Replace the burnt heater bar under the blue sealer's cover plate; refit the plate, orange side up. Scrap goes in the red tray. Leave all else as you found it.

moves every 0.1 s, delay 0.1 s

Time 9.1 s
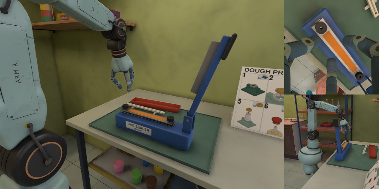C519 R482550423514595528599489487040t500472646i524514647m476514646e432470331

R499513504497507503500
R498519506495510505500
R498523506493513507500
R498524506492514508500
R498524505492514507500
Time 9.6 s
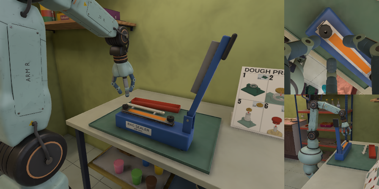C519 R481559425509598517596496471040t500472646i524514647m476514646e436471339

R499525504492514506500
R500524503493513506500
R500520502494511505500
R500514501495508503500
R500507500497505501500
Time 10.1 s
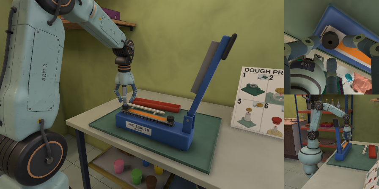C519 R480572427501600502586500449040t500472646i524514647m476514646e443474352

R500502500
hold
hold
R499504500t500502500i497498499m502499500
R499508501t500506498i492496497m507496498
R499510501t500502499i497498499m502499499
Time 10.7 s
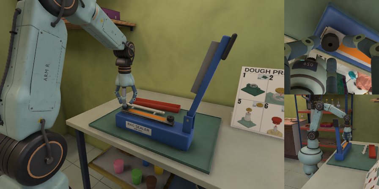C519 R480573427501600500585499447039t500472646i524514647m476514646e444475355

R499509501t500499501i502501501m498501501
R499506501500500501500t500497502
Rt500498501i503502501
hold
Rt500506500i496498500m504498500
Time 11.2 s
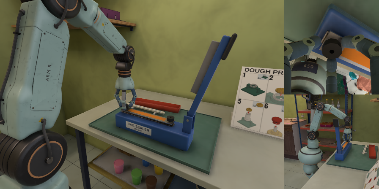C519 R479577427500600500585500447038t500473647i523513647m476514647e445476357

Rt500506500
Rt500506500m505497500
Rt500502500i496497500m505497500
Rt500503499i497498499m503498499
Rt500508496i492495496m507496496
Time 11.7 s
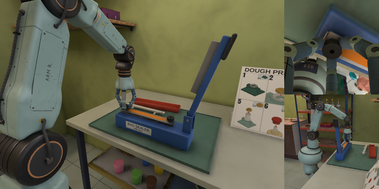C519 R479577427500600500585500447027t500478647i519511647m481511647e445476356

Rt500512494i487493493m512493493
Rt500513495i486492493m513493493
Rt500512495
Ri486492493m513493493
Rm513492493
hold
Rt500513494i485491492m514492493
R501499499500496500500
R501499499500477500500
R501499500500456500500
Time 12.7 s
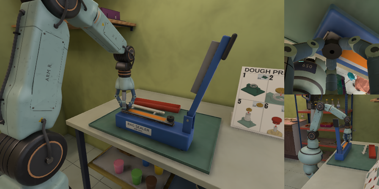C519 R479577427500600500588500453025t500479646i518511646m482509646e445476357

R501499500500447500500
R501499500501446500500
R500499500501445500500
R500499500500444499500
R501499500500445499500
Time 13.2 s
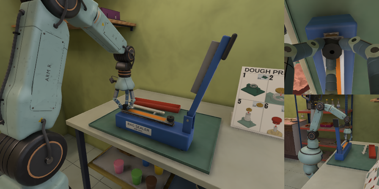C519 R479577427500600500587500549025t500480646i517511646m482509646e445476356

R501499500500446500500
R500499500500446500500i487489492m515494492
R500499500500446500500
R500499500500446500500
R500499500500445500500
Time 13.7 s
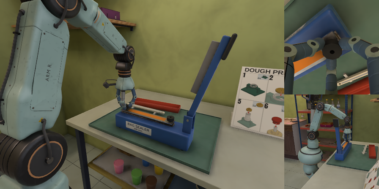C519 R480577427500600500502500600025t500480646i518510646m482510646e445476356

R500499500500445500500
R500499500500445500500
R500499500501445500500
R499499500501445500500
R499499500500445499500
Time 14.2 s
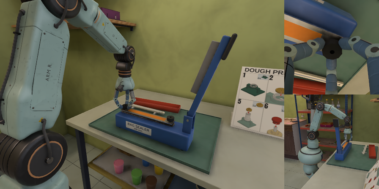C519 R480577427500600500415499553025t500480646i518510646m482510646e445476356

R499499500500445499500
R499499500500445500500
R500499499500446500500
R500499499500446500500
R499499499500450500500t500509496i489492494m511495495
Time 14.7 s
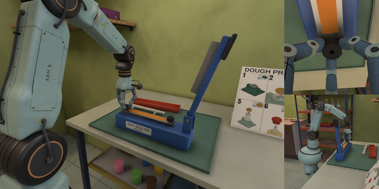C519 R480577427500600500411500454025t500480646i518510646m482510646e445476356

R500499499500468500500t500503499i496497499m504498499
R500499499t500499500i501501500m499501500
Rt500497500i503502500m498502500
R500500500500500500500t500496500i504502500m497503500
hold
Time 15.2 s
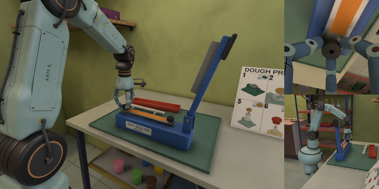C519 R480577427500600500435500424030t500476647i520512646m480511646e445476356

Rt500498500
Rt500499500i502501500m499501500
Rt500499500m499501500
Rt500499500m499501500
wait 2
R500499500500523500500
R500499500500546500500
R500499500500554500500
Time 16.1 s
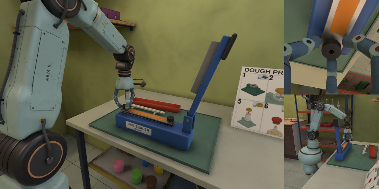C519 R480577427500600500426500433038t500473647i523514646m477513646e445476356

R500499500500555500500
R500499500500555500500
R500499500500554501500
R500500500500554501500
R500500500500554500500
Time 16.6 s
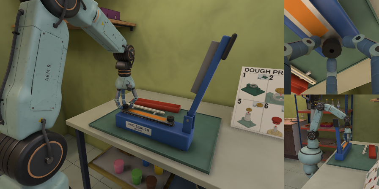C519 R480576427500600500405500530038t500473647i523514646m477513646e445475356

R500500500500555500500
R500500500500555500500
R500500500500555500500
R500500500500554501500
R500500500500554501500
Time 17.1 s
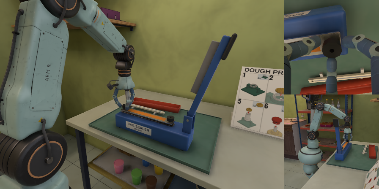C519 R480576427500600500477500597038t500473647i523514646m477513646e445475356

R500500500500554500500
R500500500500555500500
R500499500500555500500
R500499500500554501500
R500500500500554501500
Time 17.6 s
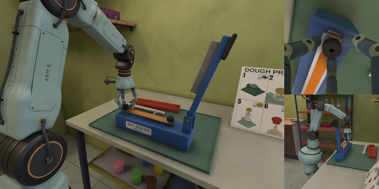C519 R480576427500600500572500569038t500473647i523514646m477513646e445475356

R500500500500555500500
R500500500500555500500
R500500500500554500500
R500500500500555500500
R500500500500554500500
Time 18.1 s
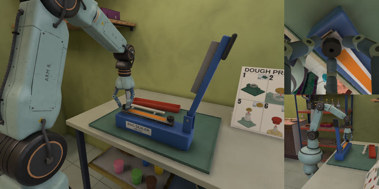C519 R480576427500600500596500474038t500473647i523514646m477513646e445475356

R500500500500554500500
R500500500500555500500
R500501500500554500500t500505500i496498500m504498500
R500501500500554501500
R500501501500550501500t500505500i496498500m504498500
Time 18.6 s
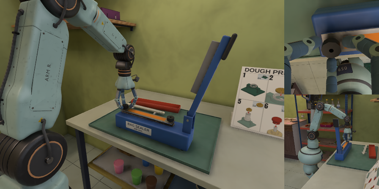C519 R480576427500600500526500404036t500474647i523513646m477513646e445475356

R500500500500531500500i496497500m504498500
R500500500t500501500i499499500m501499500
R500500500500502500500t500504498i496498498m504497498
Rt500507497i492496496m507495496
Rt500508496i490495495m509494495
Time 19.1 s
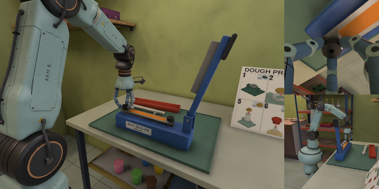C519 R480576427500600500479500402028t500478647i520510647m481512647e445476356

Ri490496496
R500500500500496500500t500505498i492497497m507495497
R500499500500477500500m506495497
R500499500500457499500i493497497
R499500500500447499500m507497497
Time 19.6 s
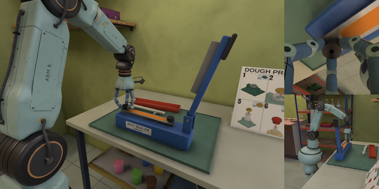C519 R480576427500600500493500400026t500480646i518511646m481510646e445476356

R499500500500445500500t500506498i493496497m509496496
R500499500500445500500t500507497i492495496m510496496
R500499500500445500500t500508497i490494496m511495495
R500500499500445500500
R500500499500445500500
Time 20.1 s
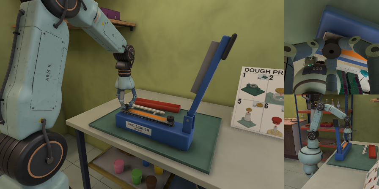C519 R480576427500600500581500442026t500480646i518510646m481510646e445476356

R500499499500444500500
R500499500500445500500
R500500500500446500500
R501500500500445500500
R501499500500445500500
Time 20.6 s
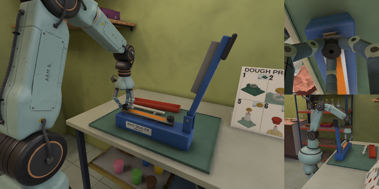C519 R479576427500600500592500540025t500480646i518510646m482510646e445476356

R501499500500446500500
R501500500500446500500
R501500500500446500500
R501499500500446500500
R501500500500446500500
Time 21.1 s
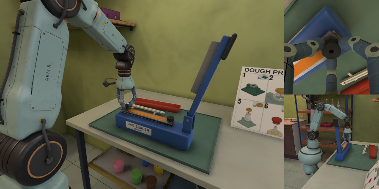C519 R479576427500600500512500599025t500480646i518510646m482510646e445476356

R501500500501446499500
R501499501501446499500
R500500501500446500500
R500500501500445500500
R500499501500446500500
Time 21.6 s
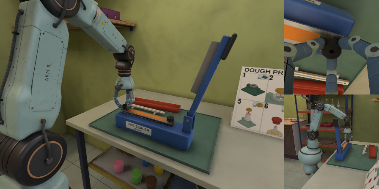C519 R479576427500600500421500561025t500480646i518510646m482511646e445476356

R500500501500446499500
R500500501500446499500
R500499501500445500500
R500500501500444500500
R500500501501450500500t500506498i492496496m508497497
